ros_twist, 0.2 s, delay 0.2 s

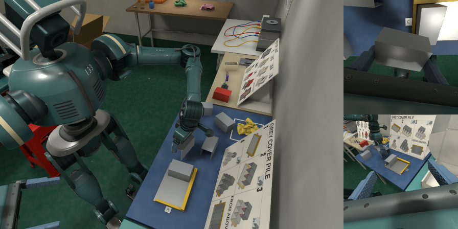R 328 -252 335, 49 80 -35, 86 -52 1, 110. L 396 204 149, -22 0 -98, -2 -100 0, 94. Base. Camera 700 -232 826, -45 56 -70, 80 60 -4

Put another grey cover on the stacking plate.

right_twist: {linear: {x: 0.000, y: 0.000, z: 0.000}, angular: {x: 0.00, y: 0.00, z: 0.00}}
right_gripper: {position: 0.110}
left_twist: {linear: {x: 0.055, y: -0.133, z: -0.028}, angular: {x: 0.01, y: 0.01, z: -1.48}}
left_gripper: {position: 0.086}
cmd_vel: {linear: {x: 0.000, y: 0.000}, angular: {z: 0.00}}
